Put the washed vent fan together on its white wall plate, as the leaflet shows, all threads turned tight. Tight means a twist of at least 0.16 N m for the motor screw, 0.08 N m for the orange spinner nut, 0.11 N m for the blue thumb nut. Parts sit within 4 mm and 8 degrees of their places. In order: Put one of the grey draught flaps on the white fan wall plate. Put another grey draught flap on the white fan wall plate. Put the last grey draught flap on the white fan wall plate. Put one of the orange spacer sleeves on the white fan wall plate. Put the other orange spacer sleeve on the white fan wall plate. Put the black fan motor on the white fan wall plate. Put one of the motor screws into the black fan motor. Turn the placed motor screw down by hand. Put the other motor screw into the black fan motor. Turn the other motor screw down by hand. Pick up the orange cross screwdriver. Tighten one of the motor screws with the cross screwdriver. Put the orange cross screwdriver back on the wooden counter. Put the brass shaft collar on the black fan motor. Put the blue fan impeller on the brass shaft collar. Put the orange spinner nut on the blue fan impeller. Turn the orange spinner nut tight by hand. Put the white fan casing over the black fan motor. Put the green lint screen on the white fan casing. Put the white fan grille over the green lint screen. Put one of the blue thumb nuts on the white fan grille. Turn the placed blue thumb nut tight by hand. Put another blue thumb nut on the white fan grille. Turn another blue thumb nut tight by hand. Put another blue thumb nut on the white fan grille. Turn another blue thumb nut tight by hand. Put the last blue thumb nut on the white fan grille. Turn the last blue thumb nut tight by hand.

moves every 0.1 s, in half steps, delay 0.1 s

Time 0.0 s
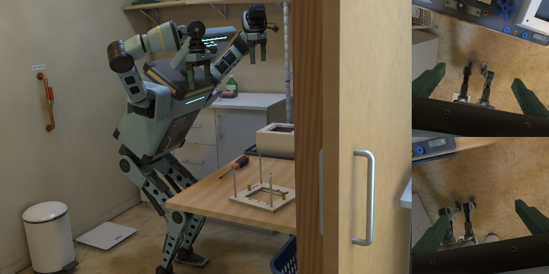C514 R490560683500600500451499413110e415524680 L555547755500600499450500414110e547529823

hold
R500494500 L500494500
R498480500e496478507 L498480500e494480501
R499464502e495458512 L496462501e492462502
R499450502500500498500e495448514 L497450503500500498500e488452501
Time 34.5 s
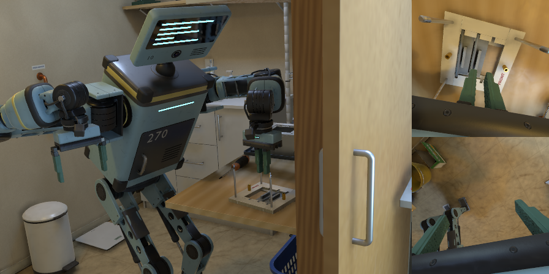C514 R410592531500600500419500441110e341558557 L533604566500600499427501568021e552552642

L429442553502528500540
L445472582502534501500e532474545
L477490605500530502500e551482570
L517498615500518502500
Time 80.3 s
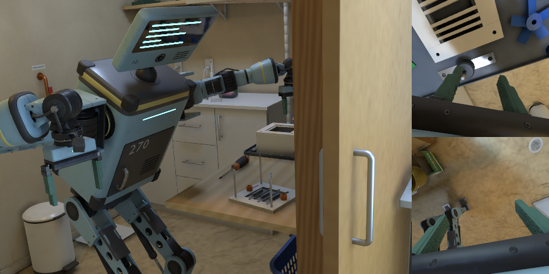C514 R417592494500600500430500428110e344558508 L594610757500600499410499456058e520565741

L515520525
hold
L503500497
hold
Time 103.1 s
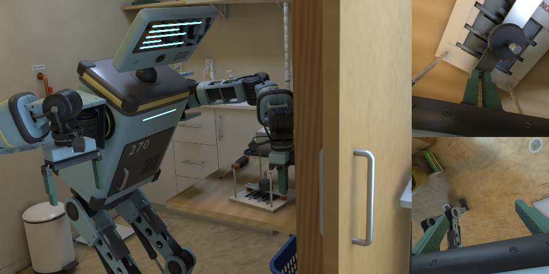C514 R417592494500600500430500428110e344559508 L548622553501600500553500585008e540557630

L499500502500618502500e502506500
L499500502500618502500
L499500502500616502500
L500500502500616502500
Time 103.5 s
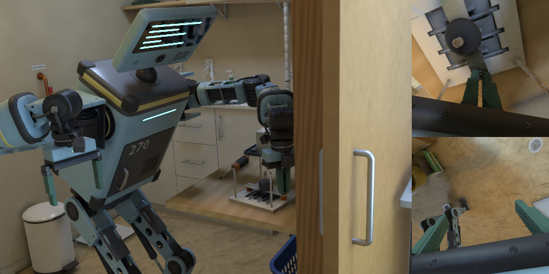C514 R417592494500600500430500428110e344559508 L548622553500600499599500515008e541559630

L500500502502616501500
L500500502500614500500
L500500502500616500500e500498502
L500502502500618502500
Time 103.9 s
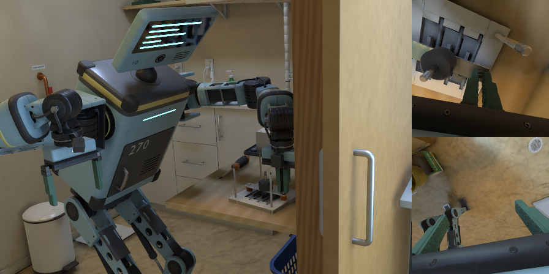C514 R417592494500600500430500428110e344559508 L548622553500600499568499427008e541560630

L500502500502616501500
L500502500502616500500
L500502500500616500500
L500502500500618502500
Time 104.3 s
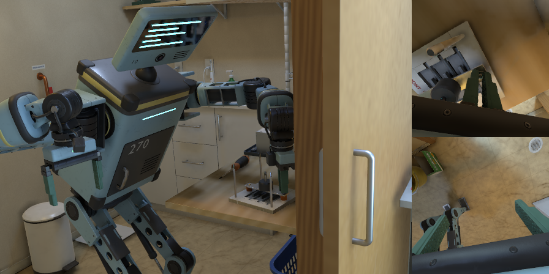C514 R417592494500600500430500428110e344558508 L548622553500600500501500400008e541561630

L500502500500616502500
L500502500500614500500
L500500500500616500500
L500500500500608502500
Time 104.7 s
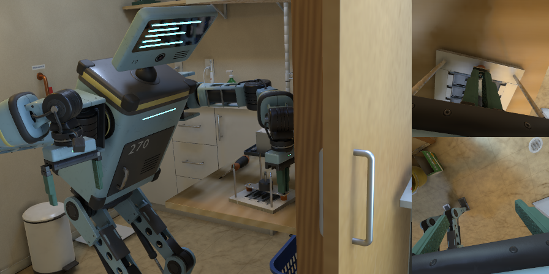C514 R417592494500600500430500428110e344558508 L548622553500600500418500443008e541563630

L500500498500568502500
L500500498500526500500
hold
hold
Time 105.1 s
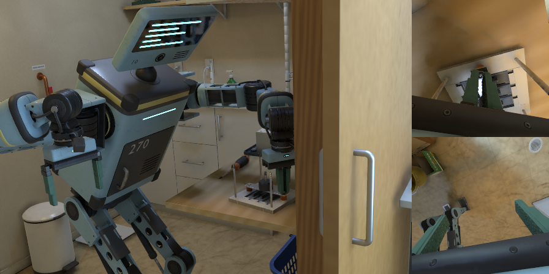C514 R417592494500600500430500428110e344558508 L548622553500600500404500471008e541563630

L500500500500500500510
L500500500500500500506
hold
hold
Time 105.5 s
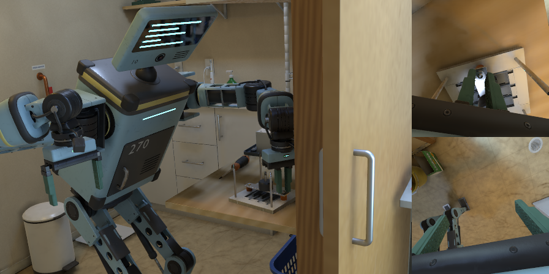C514 R417592494500600500430500428110e344558508 L548622553500600500404500471014e541563630

L500500500500492500500
L500498500500452500500
L500496500500410498500e500488500
L500496500500388498500
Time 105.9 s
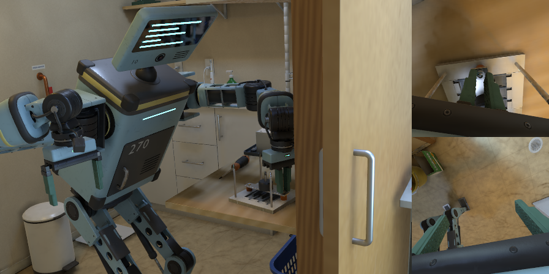C514 R417592494500600500430500428110e344559508 L548621553500600500420500440014e541562630

L500498500500384500500
L500500500500384500500
L500500500500384498500
L500500500500384498500
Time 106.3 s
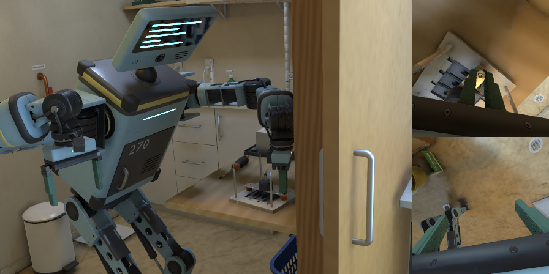C514 R417592494500600500430500428110e344559508 L548621553500600500492500400014e541561630

L500500500500384500500
L500500500500384500500
L500500500500384498500e499488502
L500500500500384498500
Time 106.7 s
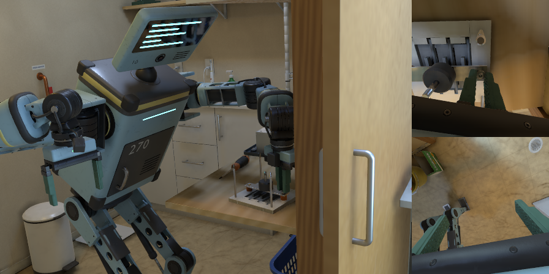C514 R417592494500600500430500428110e344559508 L548621553500600500563500422014e541561630

L500500500500384498500
L500500500500384500500
L500498500500386500500
L500500500500384498500
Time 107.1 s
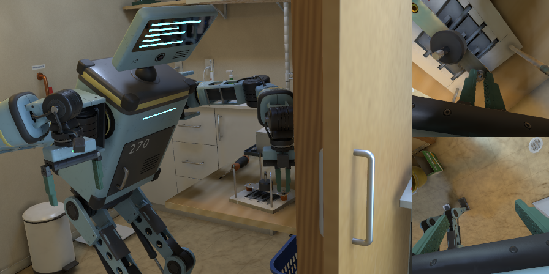C514 R417592494500600500430500428110e344558508 L548621553500600500600500507014e540559630

L500500500500386498500e500490498
Re502502500 L500500500500384500500
L500500500500384500500
L500500500500386498500
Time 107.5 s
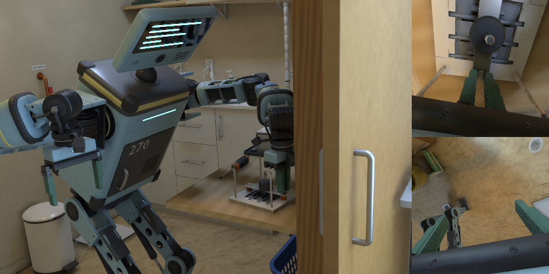C514 R417592494500600500430500428110e344558508 L548621553500600500560500580014e540557629

L500506500500384498500
L500502500500384500500
L500500500500392500486
L500500500500432500500
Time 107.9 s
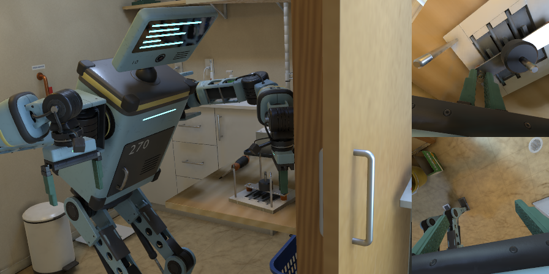C514 R417592494500600500430500428110e344558508 L548622553500600500490500600013e540556629

L500500500500474500500
hold
L500500500500508500500
L500502500500548500500
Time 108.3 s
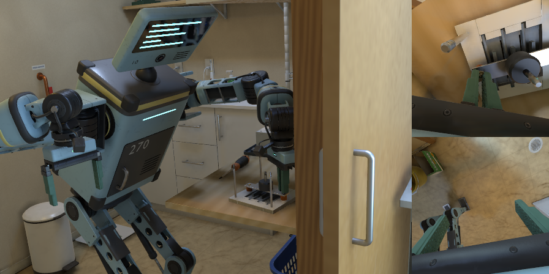C514 R417592494500600500430500428110e344558508 L548622553500600500472500596007e540556629

L500502500500590500500
L500502500500612500500e500502502
L500502500500618500500
L500502500500614502500
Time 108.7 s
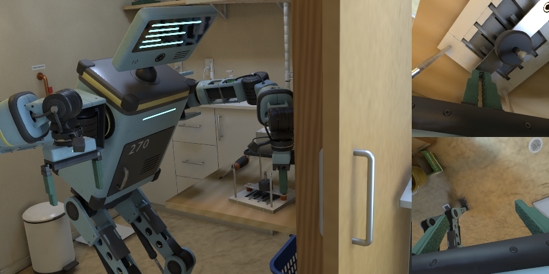C514 R417592494500600500430500428110e344558508 L548622553500600500545500589007e540557629

L500502500500616502500
L500502500500616500500
L500502500500616500500
L500502500500616502500
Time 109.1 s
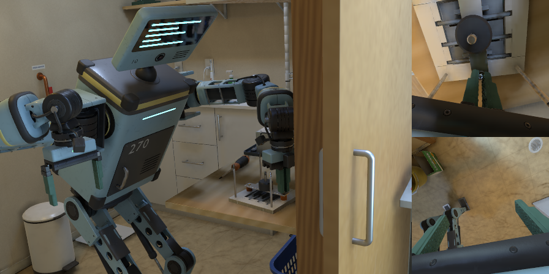C514 R417592494500600500430500428110e344558508 L548622553500600500597500524007e540559630

L500502500500616502500
L500502500500616502500
L500502500500616502500
L500502500500616502500
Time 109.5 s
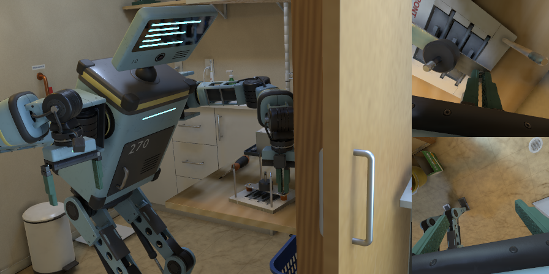C514 R417592494500600500430500428110e344558508 L548622553500600500588500452007e541560630

L500502500500616502500
L500502500500616500500
L500502500500616500500
L500502500500616502500e500500502
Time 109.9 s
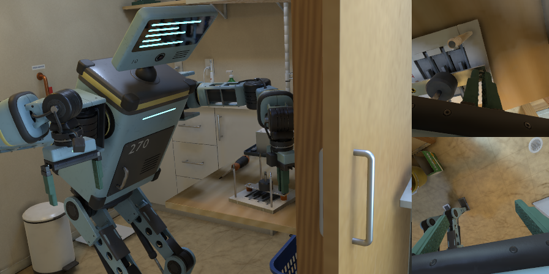C514 R417592494500600500430500428110e344558508 L548622553501600500521500402007e541561630

L500502500500616502500
L500502500500618502500
L500502500500614502500
L500502500500614500500
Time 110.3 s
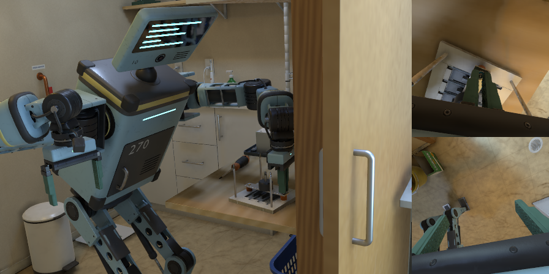C514 R417592494500600500430500428110e344558508 L548622553500600500432500427007e541562630

L500502500500608500500
L500502500500570500500
hold
hold
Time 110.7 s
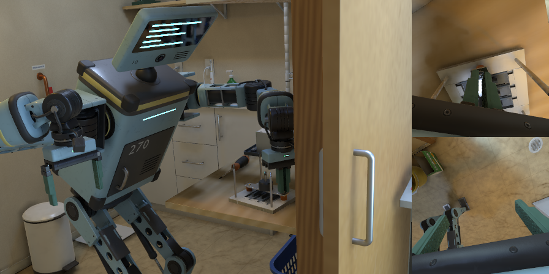C514 R417592494500600500430500428110e344558508 L548622553500600500405500470007e541563630

hold
L500502500500500500510
L500502500500500500507
L500500500
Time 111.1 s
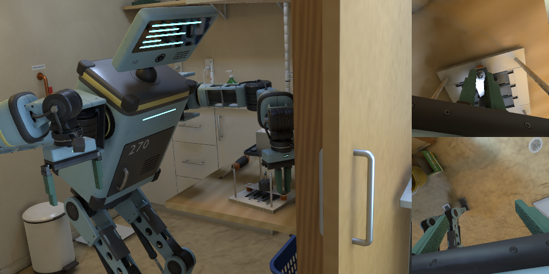C514 R417592494500600500430500428110e344558508 L548622553500600500404500471017e541563630

hold
L500498500500474500500
L500496500500430500500
L500496500500398500500e498486500
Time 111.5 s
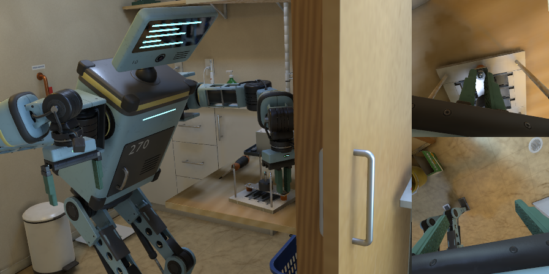C514 R417592494500600500430500428110e344558508 L548622553500600500410500457014e541563630

L500498500500386500500
L500498498500386500500
L500502500500386500500
L500500500500386500500
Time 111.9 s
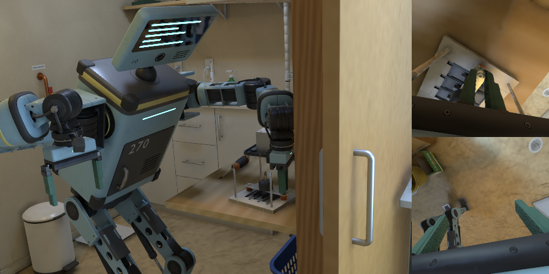C514 R417592494500600500430500428110e344558508 L548621553500600500470500405014e541561630

L500500500500384498500
L500500500500386498500
L500500500500386500500
L500500500500386500500
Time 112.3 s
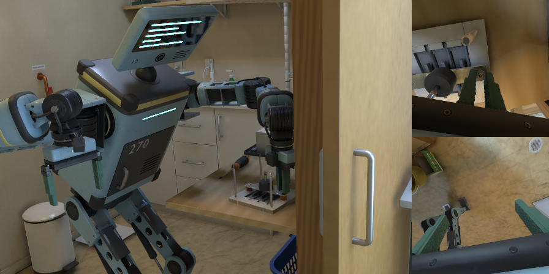C514 R417592494500600500430500428110e344558508 L548621553500600500561500421014e541561630

L500500500500386500500
L500500500500386498500e500490498
L500500502500384498500
L500498500500386500500
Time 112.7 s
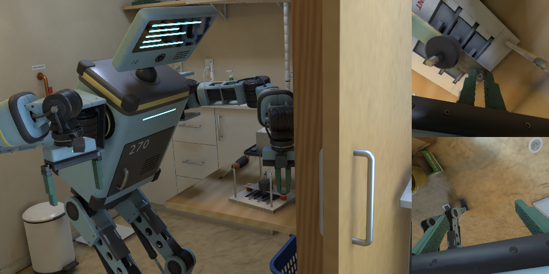C514 R417592494500600500430500428110e344558508 L548622553500600500598500482014e541560630

L502498500500386500500
L500500500500386498500
L498500500500384498500e498484500
L500500500500386500500
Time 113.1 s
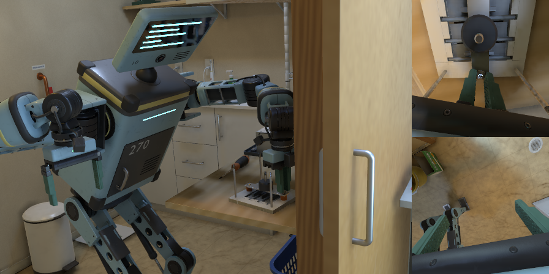C514 R417592494500600500430500428110e344559508 L548621553500600500579500562014e540558630

L500500500500386500500
L500500500500386500500
L500498500500386498500
L500500500500386500500
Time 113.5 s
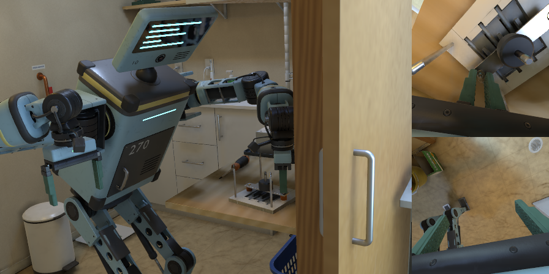C514 R417592494500600500430500428110e344559508 L548621553500600500506500600014e540556630

L500504500500384500500
L500504500500386500500
L500502500500386500500
L500500500500410500486
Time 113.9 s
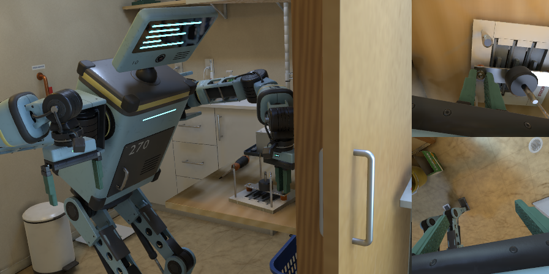C514 R417592494500600500430500428110e344559508 L548622553500600500422500563014e540554629

L500500500500456500500
hold
hold
L500500500500526500500
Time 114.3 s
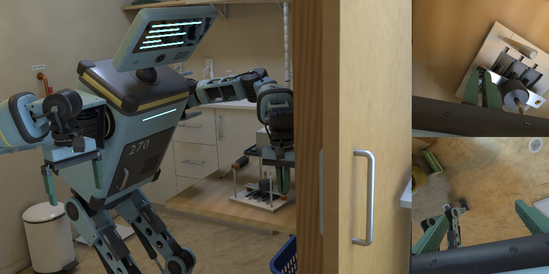C514 R417592494500600500430500428110e344559508 L548622553500600500411500546007e539554629

L500502500500570500500e500500498
L500502500500602500500
L500502500500614500500
L500502500500614500500
